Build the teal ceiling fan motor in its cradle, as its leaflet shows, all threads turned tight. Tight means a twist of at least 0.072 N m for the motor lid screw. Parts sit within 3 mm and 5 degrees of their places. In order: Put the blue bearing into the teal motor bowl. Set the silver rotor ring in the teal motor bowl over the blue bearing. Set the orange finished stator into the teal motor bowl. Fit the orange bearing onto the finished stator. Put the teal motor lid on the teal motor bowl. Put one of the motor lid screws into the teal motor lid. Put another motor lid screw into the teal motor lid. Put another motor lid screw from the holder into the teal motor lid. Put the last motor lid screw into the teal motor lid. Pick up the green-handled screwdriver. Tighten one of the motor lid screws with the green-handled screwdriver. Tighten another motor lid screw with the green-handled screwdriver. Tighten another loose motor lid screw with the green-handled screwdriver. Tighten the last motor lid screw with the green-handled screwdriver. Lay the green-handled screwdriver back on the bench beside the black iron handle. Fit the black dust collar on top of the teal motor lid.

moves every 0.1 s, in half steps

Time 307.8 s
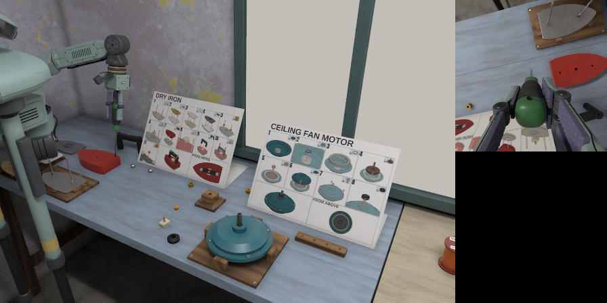C528 R396639578488597481427505568031e317605592

R441512601497492505500e454490472
R443510601499490506500e468498481
R447510600499492506500e481496487
R449510601499492506500e491486487
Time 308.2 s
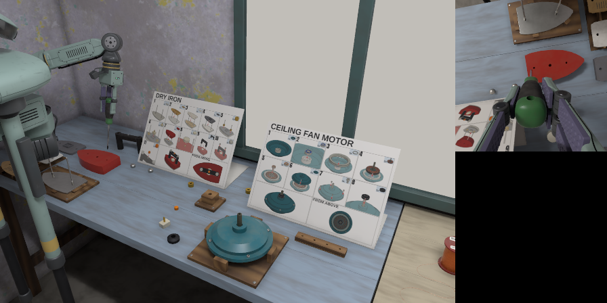C528 R384641598486596477423504564031e309604587

R451510603498492508500e499492496
R449510603498490508500e507500504
R448512604498492508500e515494506
R451510603499492506500e520484503
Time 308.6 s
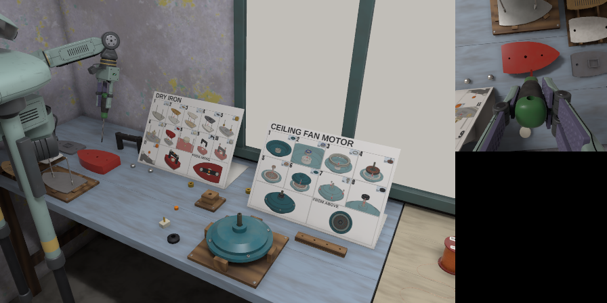C528 R374643619483595473419502559031e310603587

R454512600499492506500e529482507
R464536577501494504500e520500511
R479560548501496504500e509522515
R492568523e499530512
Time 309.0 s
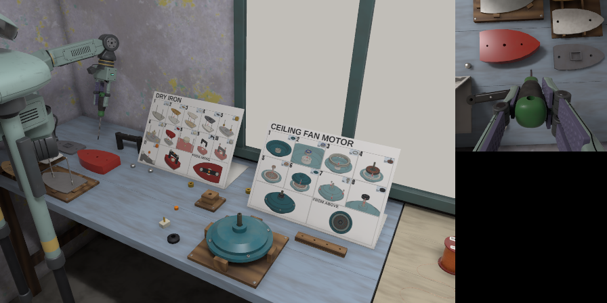C528 R366650635482594471416501555031e313603589

R499562510
R501550502
R500536500
R500522498
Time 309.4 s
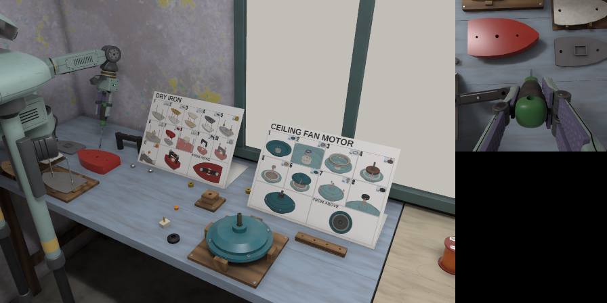C528 R365661636481594471416500555031e312609591

hold
hold
hold
hold
R509508515505500497507
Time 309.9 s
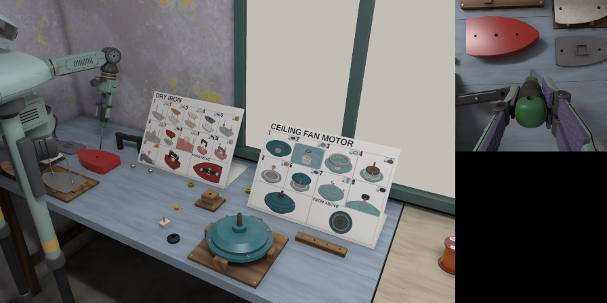C528 R366662636482594471416500554031e312609591

R519516530512500493500
R527526540515500489500
R530534545519500488500
R530542545520500487500
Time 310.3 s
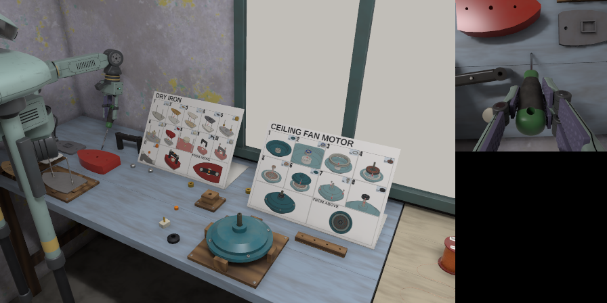C528 R371667645488598482416500554031e313612593

R530544545520500487500
R527548540518500488500
R525552538517500490500
R521558532517500490500
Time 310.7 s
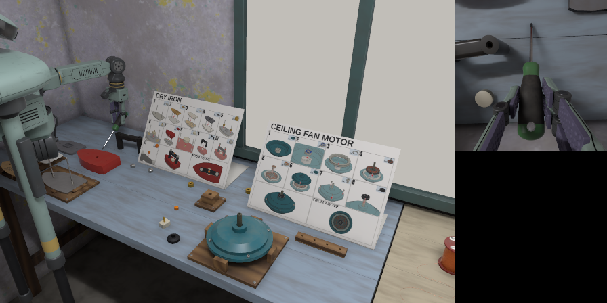C528 R377677653496600493416500554031e314617594

R519558530515500491500
R515556522510500494500
R512554518505500495500
R507550512
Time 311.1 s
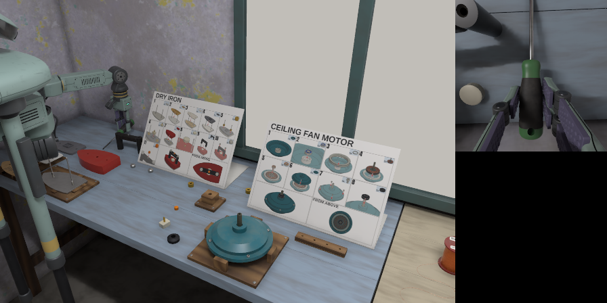C528 R379689657500600499416500554031e314624596

R506546510502500499500
R504538507
R504530507
R503518505
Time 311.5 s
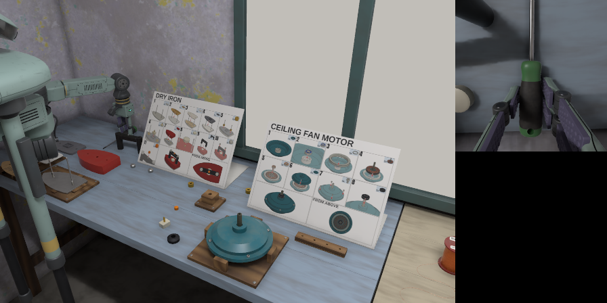C528 R380696659500600499416500555031e315628597

hold
hold
hold
R500500500500500500515
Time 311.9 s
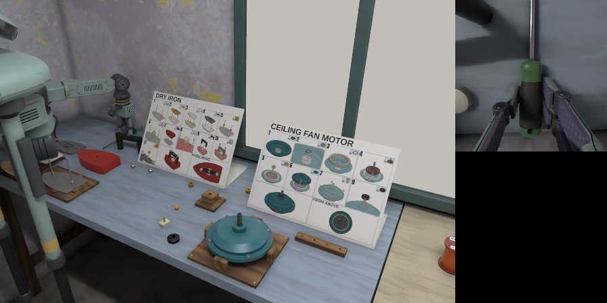C528 R380697659500600500416500555031e315629597

hold
hold
hold
hold
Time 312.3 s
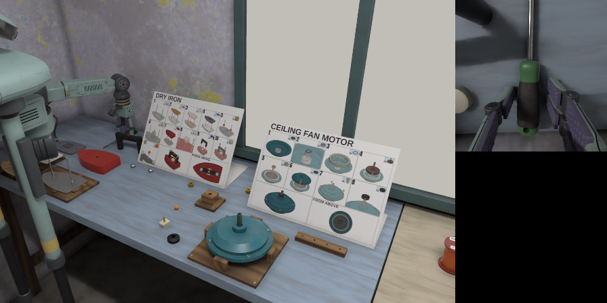C528 R380697659500600500416500555046e315629597

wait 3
R500480500
R500456500
R500430500
R501416496500500500510
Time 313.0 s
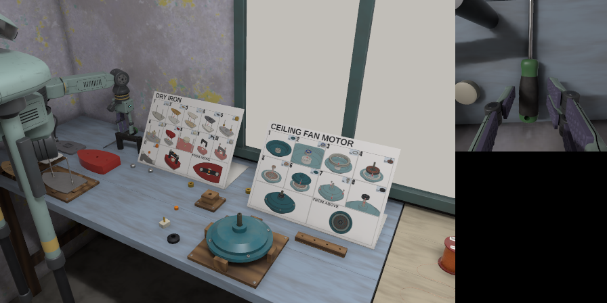C528 R380689659500600500416500555046e315625596

R504406485
R510406468
R521434435
R528470408
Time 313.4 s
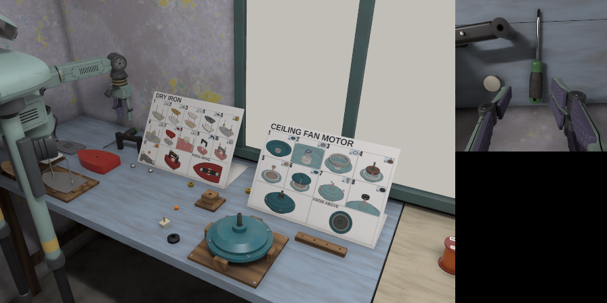C528 R383671652500600501416500554056e313615594

R534494393
R535500387e478480482
R536502385e482480483
R536502385498502500500e487482486
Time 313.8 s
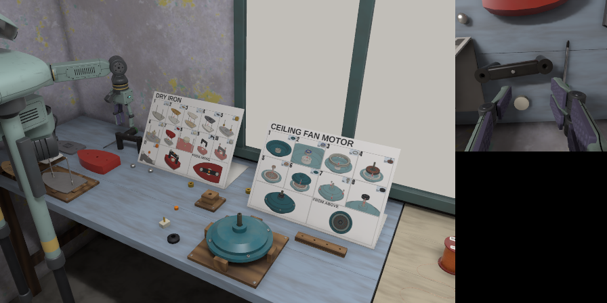C528 R389670629499600501416499555056e308611590

R535502389e494486492
R535502389e501482494
R538502386
R537504388
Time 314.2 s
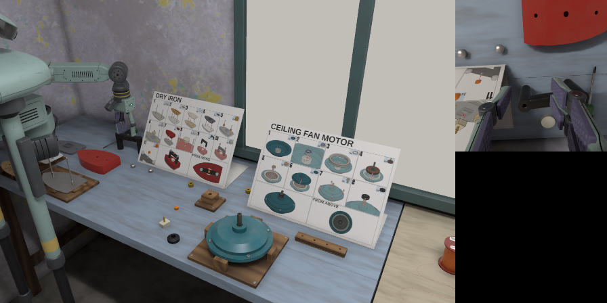C528 R396670607499600501417499555056e308607588

R540502386e522518520
R540502391e530522526
R543502389
R543502389498502500500
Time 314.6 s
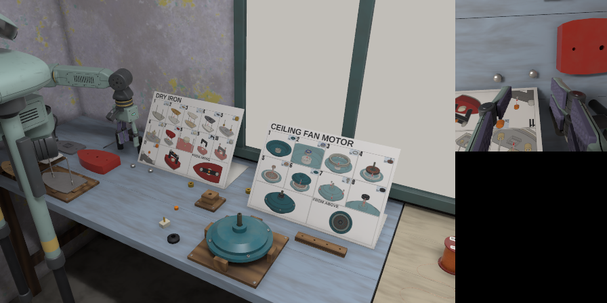C528 R404671584500600501417499555056e314608592

R545502388e567498528
R547502390e582512534
R546502394e592500528
R548500393e602488520
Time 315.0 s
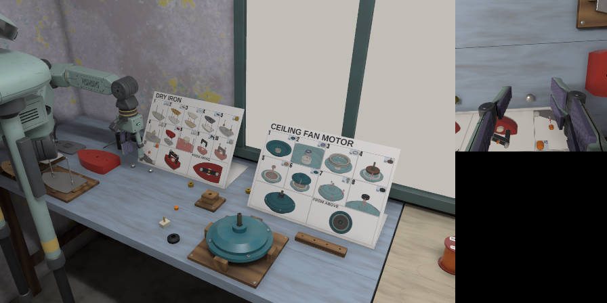C528 R413671562500600501417499556056e331607597

R548500393e617504520
R551502391e627506514
R552502396e633510505
R553500398e636512494
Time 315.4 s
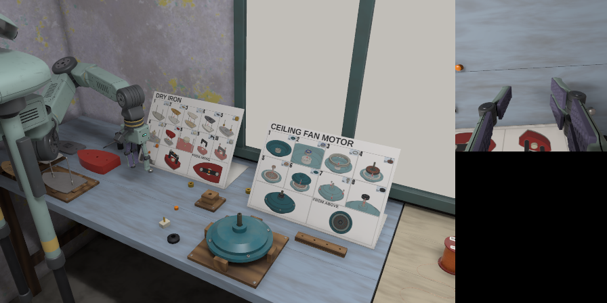C528 R423671540499600501417499556056e356607600

R555500397e637504480
R555502397498502500500e631492465
R556500395e635510458
R555500397e628514450
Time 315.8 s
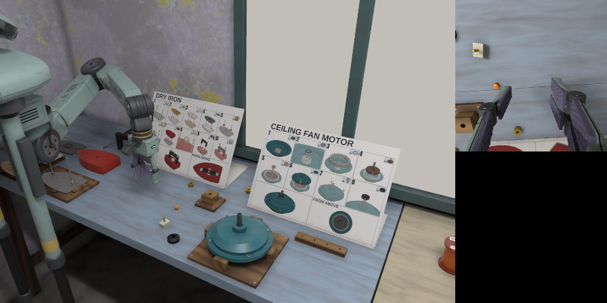C528 R434671519499600500418499557056e384607593

R557502399e619506440
R559502398
R557500397
R557502399
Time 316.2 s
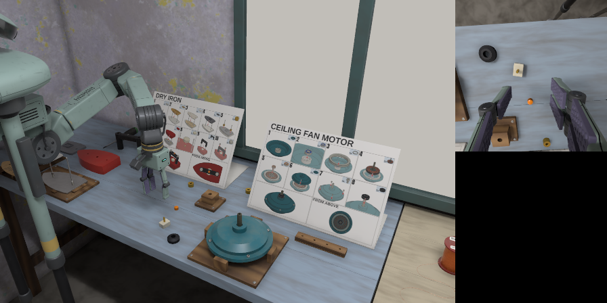C528 R446672498499600500418499557056e407607579

R556510401499502498500
R553520406
R541542430
R526562455
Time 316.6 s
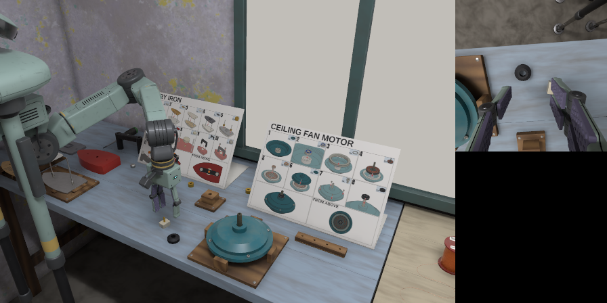C528 R456676479499600500418499557056e422609563

R513562481
R505544495
R502522500
hold
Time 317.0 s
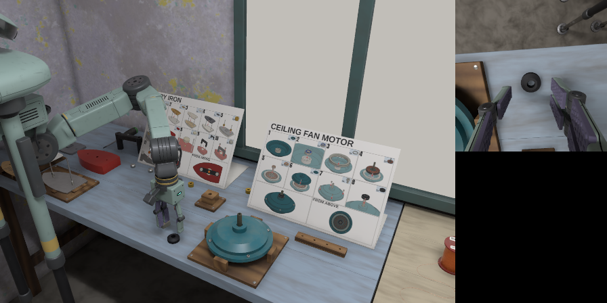C528 R457685476500600500418500557056e426613560

R500502502
hold
hold
hold
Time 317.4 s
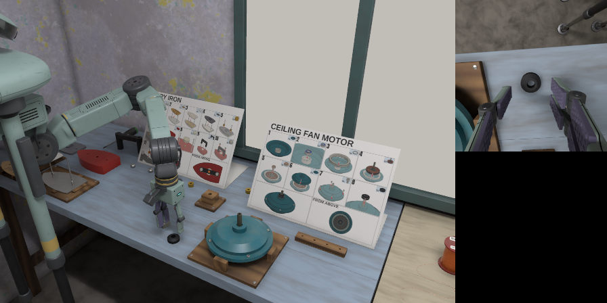C528 R457686476500600500418500557056e425613561

R502518500
R502536500
R502546500
R500542500
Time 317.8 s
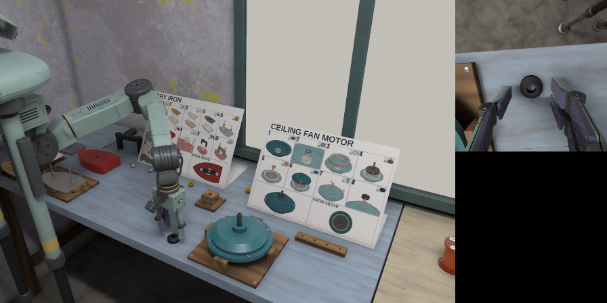C528 R458693477500600500418500557056e426616560

R500532500
R500520500
R500508500
hold
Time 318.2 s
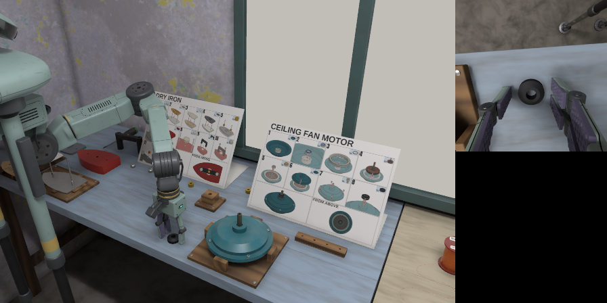C528 R458696477500600500418500557056e427618560

hold
R500500500500500500460
R500500500500500500460
R500500500500500500460
R500500500500500500460
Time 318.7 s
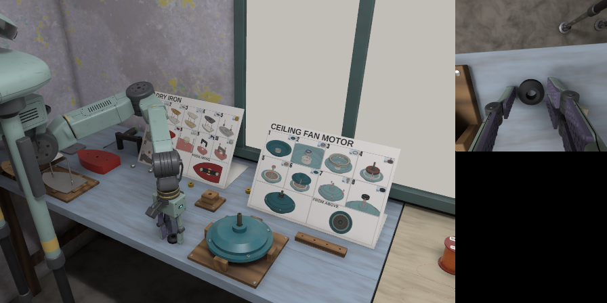C528 R458696477500600500418500557041e427618560

R500500500500500500460
R500500500500500500463
hold
hold
